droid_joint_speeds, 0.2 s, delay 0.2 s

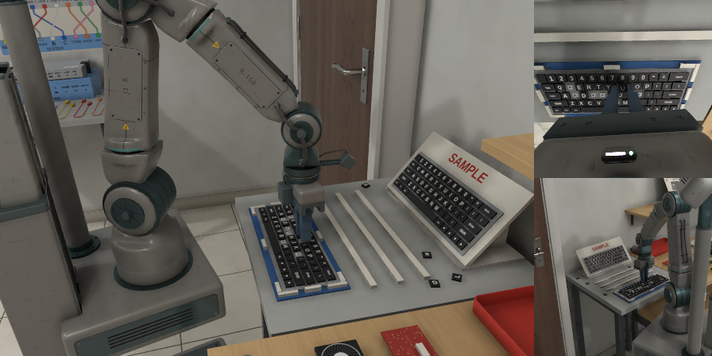R joints 35 2 6 135 -1 42 -19, 336 -156 37, 0 0 -100, -18 -98 0, 16. Torso joints 345. Base. Camera -25 -799 518, 37 82 -44, 90 -43 -5

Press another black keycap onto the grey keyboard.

[-0.02, 0.00, 0.01, 0.01, -0.03, -0.02, 0.10, 0.89, 0.000, 0.000, 0.000, 0.00]
